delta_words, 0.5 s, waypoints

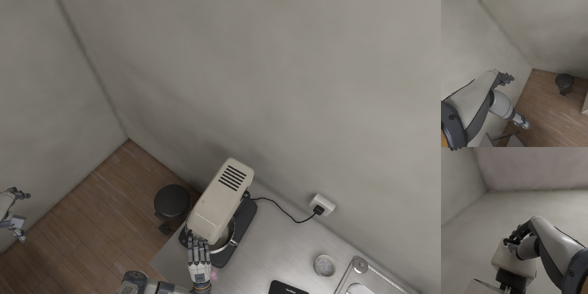R -92 1098 222, -13 -1 99, -2 -100 -2, 7, tips 16 40 123, 22 65 128, 4 60 127, -12 52 122, -28 63 111. L -525 789 227, 0 100 0, 26 0 -97, 96, tips 15 12 123, 21 -106 124, 4 -106 125, -13 -107 122, -28 -104 102. Camera 2289, 1 87 49, 100 -1 0

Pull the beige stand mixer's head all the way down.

R right 42 down 2 near 42 tipnear 5 ccw 1 tipleft 5 open 47t499472501i499520498m501523498r501536498l501522498 L right 0
